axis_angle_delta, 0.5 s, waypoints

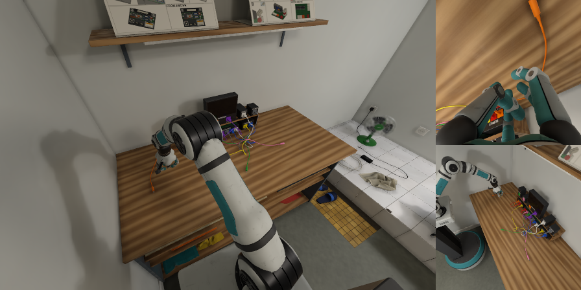R 706 159 89, 24 3 -97, 97 3 24, 36, tips 0 28 100, 21 -7 147, 15 20 146, -14 20 146, -21 -6 147. Base. Camera 19 154 835, 67 -30 -68, -41 -91 0

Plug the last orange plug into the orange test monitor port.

position: -7.4 11.1 -3.9; rotation: -0.26 0.91 0.32 6.2; gripper: 3.5; thumb: 0.0 0.0 -0.1; index: 0.0 0.0 0.0; middle: 0.0 0.0 0.0; ring: 0.0 0.0 0.0; little: 0.0 0.0 0.0
base: 0.0 0.0 0.0
